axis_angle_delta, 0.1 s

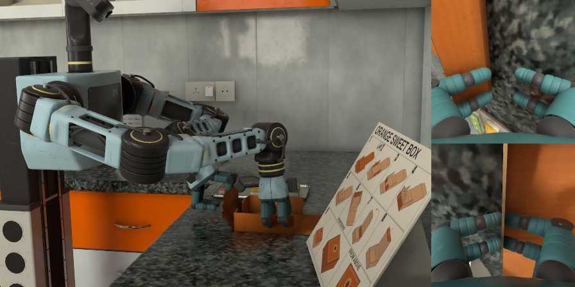R 563 -80 866, 11 0 -99, 1 100 0, 0, tips 19 -6 106, 19 5 107, -19 4 107, -19 -7 106. L 411 40 885, 59 -2 -80, -80 3 -59, 26, tips 19 21 109, 19 -21 109, -19 -22 109, -19 21 109. Base. Camera 723 -1338 1283, -23 96 -16, 97 23 -2

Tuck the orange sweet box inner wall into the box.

right position: 0.0 0.0 -0.2; rotation: -0.10 0.81 0.58 0.3; thumb: 0.0 0.9 -0.6; index: 0.0 -1.7 -1.8; middle: 0.0 -1.6 -1.7; ring: 0.0 1.7 -1.5
left position: 3.0 -0.1 0.9; rotation: -0.06 -1.00 -0.01 3.8; gripper: 0.8; thumb: 0.0 -0.8 -0.5; index: 0.0 1.4 -0.7; middle: 0.0 1.2 -0.7; ring: 0.0 -1.3 -0.7
base: 0.0 0.0 0.0
